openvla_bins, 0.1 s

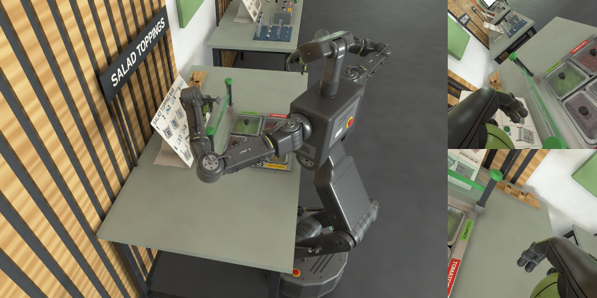R 375 -409 1751, 4 72 69, -83 -36 43, 59, tips 14 10 124, 23 84 125, 6 84 125, -10 41 66, -21 39 60. L -74 -147 1463, 6 66 75, -21 74 -63, 59, tips 15 -10 124, 24 -84 125, 6 -84 126, -10 -40 66, -21 -39 59. Base. Camera 2019, -5 -73 -68

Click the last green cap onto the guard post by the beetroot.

128 128 128 128 128 128 156 128 128 128 128 128 128 128 128 128 128 128 128 128 128 128 126 117 121 123 128 128 156 128 128 128 128 128 128 128 128 128 128 128 128 128 128 128 128 128 128
